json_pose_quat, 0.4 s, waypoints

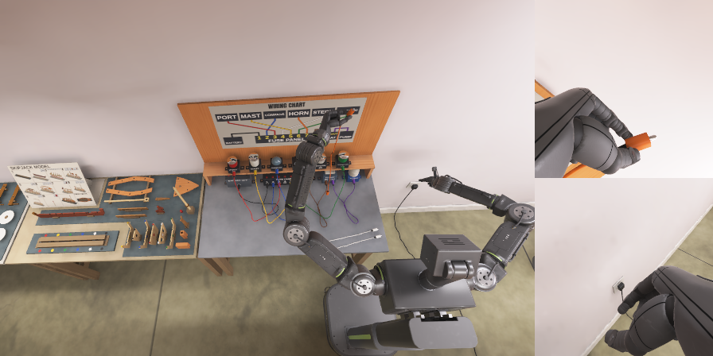R 613 -271 181, 43 47 -77, 34 -87 -34, 12, tips 12 22 105, 13 57 105, 6 37 62, -8 33 55, -18 33 50. L 565 247 780, 25 -96 9, -97 -25 0, 4, tips 11 -27 105, 13 -48 106, 5 -38 52, -8 -36 47, -18 -36 43. Base. Camera -113 491 1538, 50 5 -87, -2 -100 -6
{"right": {"position": [0.613, -0.271, 0.181], "rotation": [0.218, -0.933, -0.122, -0.259], "gripper": 0.012, "thumb": [0.012, 0.022, 0.105], "index": [0.013, 0.057, 0.105], "middle": [0.006, 0.037, 0.062], "ring": [-0.008, 0.033, 0.055], "little": [-0.018, 0.033, 0.050]}, "left": {"position": [0.565, 0.247, 0.780], "rotation": [0.451, 0.534, -0.414, 0.583], "gripper": 0.004, "thumb": [0.011, -0.027, 0.105], "index": [0.013, -0.048, 0.106], "middle": [0.005, -0.038, 0.052], "ring": [-0.008, -0.036, 0.047], "little": [-0.018, -0.036, 0.043]}, "base": [0.000, 0.000, 0.000]}

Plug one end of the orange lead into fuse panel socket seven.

{"right": {"gripper": 0.013, "index": [0.013, 0.056, 0.105]}, "left": {"position": [0.565, 0.246, 0.779], "gripper": 0.000, "thumb": [0.014, -0.040, 0.101], "index": [0.015, -0.034, 0.101], "middle": [0.005, -0.038, 0.053], "ring": [-0.009, -0.035, 0.048], "little": [-0.018, -0.035, 0.043]}}
